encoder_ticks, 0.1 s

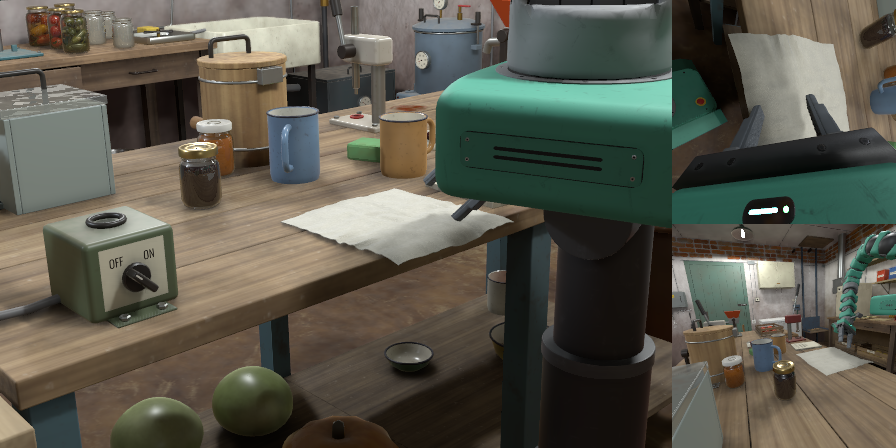R joints 72 22 31 35 -29 1 2, 296 -215 61, 64 31 -70, 77 -22 60, 60. Torso joints 494. Camera -263 912 432, 53 -79 -31, -84 -55 -3
2867,2296,2406,2449,1714,2057,2067,60,494

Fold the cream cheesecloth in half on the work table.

2922,2319,2460,2440,1739,2089,1852,60,494
